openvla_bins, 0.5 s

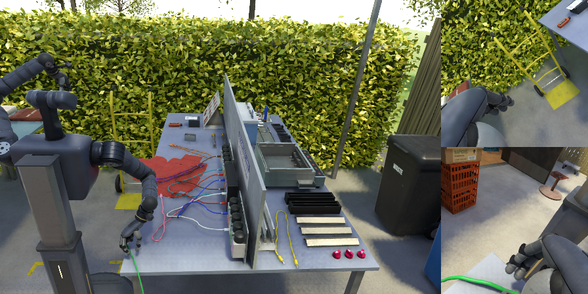R -400 467 1307, 9 98 17, -92 15 -37, 21, tips 15 29 124, 23 65 125, 6 65 125, -10 40 66, -22 39 59. L -884 -313 1636, -4 89 45, 6 45 -89, 96, tips 15 12 123, 21 -106 124, 4 -106 125, -13 -107 122, -28 -104 102. Base. Camera 1081, 4 -89 -45

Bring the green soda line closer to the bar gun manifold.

126 137 133 133 123 127 57 128 128 128 128 128 128 128 128 128 128 128 128 128 128 128 128 128 128 128 128 128 255 128 128 128 128 128 128 128 128 128 128 128 128 128 128 128 128 128 128
